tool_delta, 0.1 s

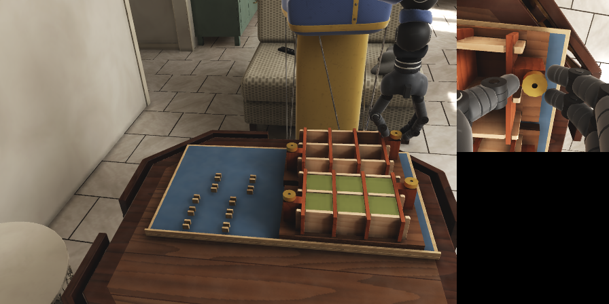R 402 619 947, -1 100 -1, 99 0 -16, 30, tips 0 -27 176, 15 25 178, -15 25 178. Camera 1493, -5 57 82, 100 8 0

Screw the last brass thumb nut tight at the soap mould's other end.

R499500500500500451500t500500500i500500500m500500500
